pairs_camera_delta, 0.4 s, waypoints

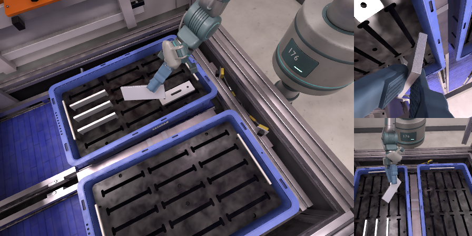R -82 -105 604, -61 62 50, -12 55 -83, 9. Camera 1460, -4 -41 -91

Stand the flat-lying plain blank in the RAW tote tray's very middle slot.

position x=-58 y=-37 z=+63 rotation rx=+21.1 ry=-19.7 rz=-16.9 grip=-9
